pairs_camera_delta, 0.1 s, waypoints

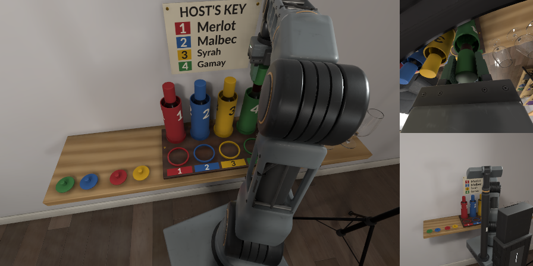R 188 -182 579, 0 64 77, 100 1 -1, 35. Base. Camera 592, 0 -64 -77

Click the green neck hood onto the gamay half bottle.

position x=+0 y=+18 z=+21 rotation rx=+0.2 ry=-0.1 rz=+0.1 grip=-35 | base forward=+0 left=+0 turn_left=+0.0
